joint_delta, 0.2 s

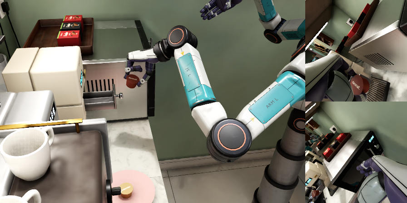R joints 54 40 -22 129 -106 81 -71, 448 -48 429, -2 94 -35, 93 -11 -36, 93, tips 15 -10 122, 21 103 119, 4 105 123, -13 105 119, -28 101 98. L joints 28 60 -7 123 32 -88 30, 509 405 291, 23 30 -93, -95 -13 -28, 18, tips 15 -20 122, 14 -72 123, 7 -33 71, -8 -28 64, -17 -31 56. Torso joints 532. Camera -18 1026 749, 48 -67 -56, -81 -59 1

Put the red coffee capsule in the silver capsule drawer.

R500500500499500500500500 L626481444362555477404485t501483496i502516497m500501500r500500499l500500501
